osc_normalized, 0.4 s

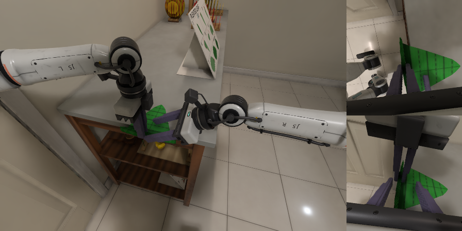R 450 132 16, 9 83 -56, 100 -10 2, 66. L 439 167 7, -1 0 -100, 100 -10 -1, 11. Base. Head 10 46. Camera 148 13 407, 69 12 -72, 17 -99 0

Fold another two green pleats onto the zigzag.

[0.015, -0.002, 0.021, -0.005, 0.007, -0.002, 0.32, 0.044, -0.004, 0.101, 0.000, 0.000, 0.000, 1.00, 0.000, 0.000, 0.000, 0.000, 0.000]
